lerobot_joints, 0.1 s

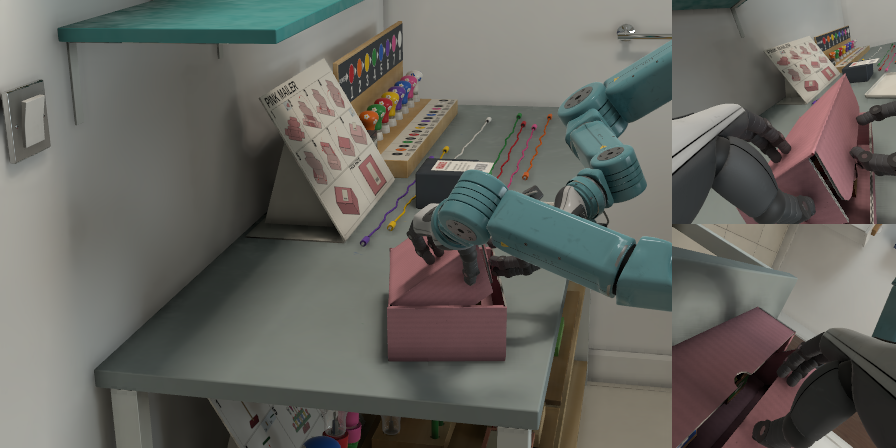R joints 62 19 -97 116 -14 -59 -8, 449 74 117, 95 4 -30, -10 98 -17, 54, tips 15 12 124, 21 82 125, 4 81 125. L joints 39 41 -27 92 92 -64 -19, 510 170 134, -13 -49 -86, -71 65 -26, 53, tips 15 -13 124, 21 -81 125, 4 -81 125. Torso joints 323. Base. Camera 418 1602 653, 16 -94 -30, -99 -16 -3
{"right_j1.pos": 62.1, "right_j2.pos": 18.9, "right_j3.pos": -97.1, "right_j4.pos": 115.8, "right_j5.pos": -14.3, "right_j6.pos": -59.4, "right_j7.pos": -8.3, "right_grip.pos": 57, "right_thumb_x.pos": 15.2, "right_thumb_y.pos": 12.2, "right_thumb_z.pos": 124.3, "right_index_x.pos": 21.3, "right_index_y.pos": 81.9, "right_index_z.pos": 125.1, "right_middle_x.pos": 4.2, "right_middle_y.pos": 81.2, "right_middle_z.pos": 124.8, "left_j1.pos": 39.3, "left_j2.pos": 40.6, "left_j3.pos": -27.2, "left_j4.pos": 92.0, "left_j5.pos": 91.6, "left_j6.pos": -63.6, "left_j7.pos": -18.9, "left_grip.pos": 55, "left_thumb_x.pos": 15.4, "left_thumb_y.pos": -12.8, "left_thumb_z.pos": 124.1, "left_index_x.pos": 21.4, "left_index_y.pos": -81.0, "left_index_z.pos": 125.1, "left_middle_x.pos": 4.3, "left_middle_y.pos": -80.7, "left_middle_z.pos": 124.9, "t1.pos": 322.5, "forward.pos": 0.0, "left.pos": 0.0, "turn_left.pos": 0.0}

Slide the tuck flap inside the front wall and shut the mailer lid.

{"right_j1.pos": 61.4, "right_j2.pos": 18.9, "right_j3.pos": -97.2, "right_j4.pos": 115.4, "right_j5.pos": -15.1, "right_j6.pos": -59.4, "right_j7.pos": -8.0, "right_grip.pos": 58, "right_thumb_x.pos": 15.6, "right_thumb_y.pos": 12.1, "right_thumb_z.pos": 124.4, "right_index_x.pos": 21.2, "right_index_y.pos": 81.7, "right_index_z.pos": 125.1, "right_middle_x.pos": 3.5, "right_middle_y.pos": 83.9, "right_middle_z.pos": 125.6, "left_j1.pos": 39.8, "left_j2.pos": 40.9, "left_j3.pos": -29.1, "left_j4.pos": 92.2, "left_j5.pos": 89.6, "left_j6.pos": -64.9, "left_j7.pos": -16.1, "left_grip.pos": 56, "left_thumb_x.pos": 15.4, "left_thumb_y.pos": -11.8, "left_thumb_z.pos": 124.2, "left_index_x.pos": 21.4, "left_index_y.pos": -82.0, "left_index_z.pos": 125.1, "left_middle_x.pos": 4.3, "left_middle_y.pos": -81.7, "left_middle_z.pos": 124.9, "t1.pos": 322.3, "forward.pos": 0.0, "left.pos": 0.0, "turn_left.pos": 0.0}
